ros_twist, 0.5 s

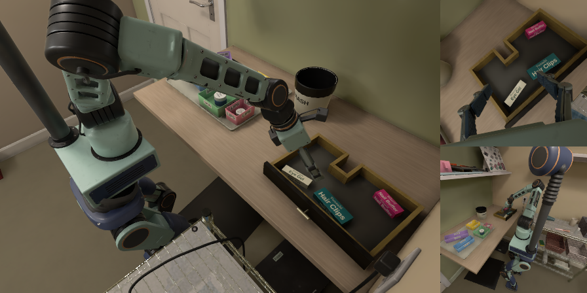R 405 -415 110, 41 -27 -87, -56 -83 0, 114. Base. Camera -81 -650 712, 41 54 -73, 75 -65 -7

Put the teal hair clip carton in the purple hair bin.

twist: {linear: {x: -0.037, y: -0.187, z: -0.053}, angular: {x: 0.00, y: -0.01, z: 0.58}}
gripper: {position: 0.124}
cmd_vel: {linear: {x: 0.000, y: 0.000}, angular: {z: 0.000}}
